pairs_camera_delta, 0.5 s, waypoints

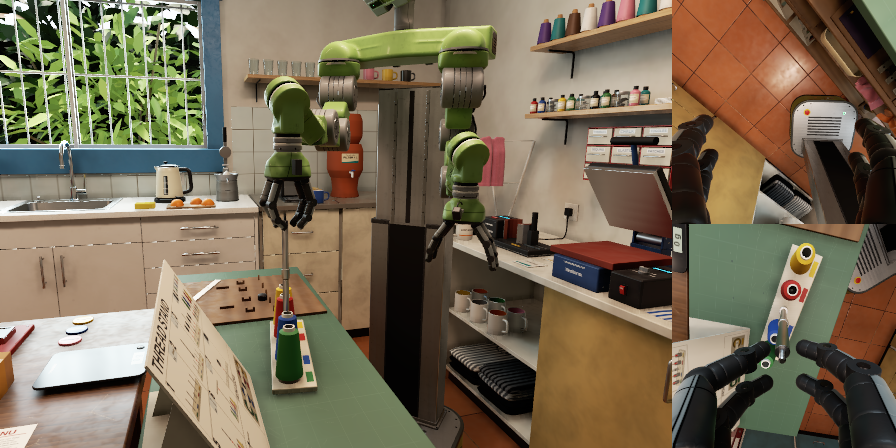R -101 -4 960, -1 98 18, 86 -9 50, 23, tips 18 -20 147, 18 19 147, -18 19 146, -18 -19 146. L 299 84 1073, -1 98 18, -88 -9 47, 126, tips 18 74 147, 18 -74 147, -18 -74 147, -18 74 147. Base. Camera 484, 1 -98 -18

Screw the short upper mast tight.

R: position x=+9 y=-3 z=+15 rotation rx=+0.5 ry=-58.7 rz=-11.0 grip=+1 thumb thumb_x=+0 thumb_y=+0 thumb_z=+0 index index_x=+0 index_y=+1 index_z=+0 middle middle_x=+0 middle_y=-1 middle_z=+0 ring ring_x=+0 ring_y=+0 ring_z=+0 | base forward=+0 left=+0 turn_left=+0.0
